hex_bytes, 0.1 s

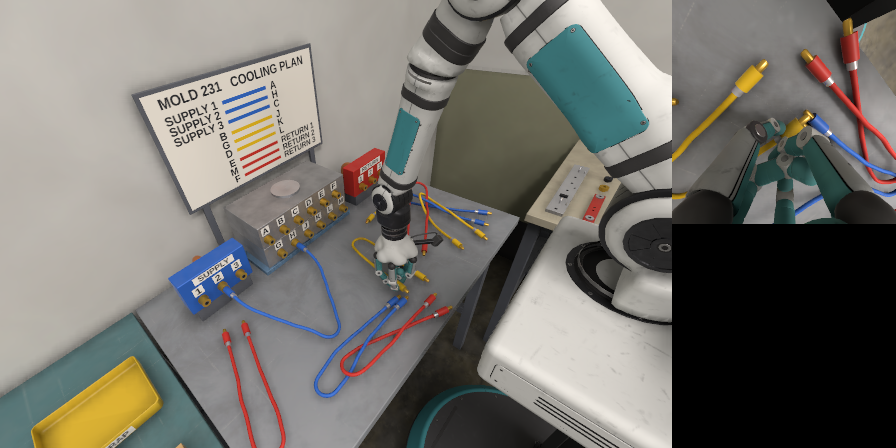R 105 643 534, 7 99 -12, -83 -1 -55, 14, tips 0 -11 148, -13 4 119, 9 15 150, -8 14 148, 20 7 92. Base. Camera 678, -6 63 77, 100 9 0

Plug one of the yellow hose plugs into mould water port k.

81C88E7AE7ED7EC92BFF2800800800800800800800800800800800800800800800800800800
